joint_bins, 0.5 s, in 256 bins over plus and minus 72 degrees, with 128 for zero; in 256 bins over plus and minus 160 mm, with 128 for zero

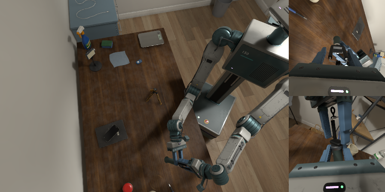R joints 33 -2 83 -140 60 -73, 798 -100 210, 73 58 -35, 67 -54 51, 32. L joints 62 -16 46 29 -90 12, 798 -73 235, 12 -63 -77, -14 -78 62, 62. Torso joints 727. Camera 951 -228 1264, -35 -23 -91, -54 84 -1

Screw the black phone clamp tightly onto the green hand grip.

128 128 128 128 128 128 0 128 128 128 128 128 129 60 128
